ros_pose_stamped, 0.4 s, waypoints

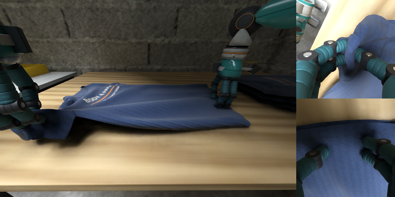R 526 -262 18, 0 0 -100, -98 18 0, 46, tips 0 -32 146, 12 31 147, -12 31 147. L 328 206 88, -4 -2 -100, 87 48 -5, 3, tips 0 18 145, 12 -2 146, -12 -3 145. Base. Head 0 28. Camera 194 0 198, 88 0 -47, 0 -100 0
right_pose: {position: {x: 0.5263, y: -0.2615, z: 0.0182}, orientation: {x: -0.640, y: 0.769, z: 0.002, w: 0.001}}
right_gripper: {position: 0.0464}
right_thumb: {thumb_x: 0.0000, thumb_y: -0.0322, thumb_z: 0.1457}
right_index: {index_x: 0.0115, index_y: 0.0313, index_z: 0.1465}
right_middle: {middle_x: -0.0115, middle_y: 0.0314, middle_z: 0.1467}
left_pose: {position: {x: 0.3280, y: 0.2057, z: 0.0884}, orientation: {x: -0.507, y: -0.861, z: 0.020, w: 0.014}}
left_gripper: {position: 0.0032}
left_thumb: {thumb_x: 0.0000, thumb_y: 0.0179, thumb_z: 0.1446}
left_index: {index_x: 0.0115, index_y: -0.0024, index_z: 0.1463}
left_middle: {middle_x: -0.0115, middle_y: -0.0025, middle_z: 0.1454}
base: {forward: 0.0000, left: 0.0000, turn_left: 0.000}
head: {pan: 0.002, tilt: 0.489}

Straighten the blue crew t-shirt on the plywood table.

right_pose: {position: {x: 0.5261, y: -0.2617, z: 0.0154}, orientation: {x: -0.639, y: 0.769, z: 0.002, w: 0.000}}
right_gripper: {position: 0.0472}
right_thumb: {thumb_x: 0.0000, thumb_y: -0.0332, thumb_z: 0.1447}
right_middle: {middle_x: -0.0115, middle_y: 0.0321, middle_z: 0.1474}
left_pose: {position: {x: 0.3089, y: 0.2235, z: 0.0855}, orientation: {x: -0.559, y: -0.828, z: 0.024, w: 0.016}}
left_gripper: {position: 0.0000}
left_thumb: {thumb_x: 0.0000, thumb_y: -0.0048, thumb_z: 0.1341}
left_index: {index_x: 0.0115, index_y: 0.0160, index_z: 0.1358}
left_middle: {middle_x: -0.0115, middle_y: 0.0139, middle_z: 0.1366}
base: {forward: -0.0002, left: -0.0001, turn_left: 0.000}
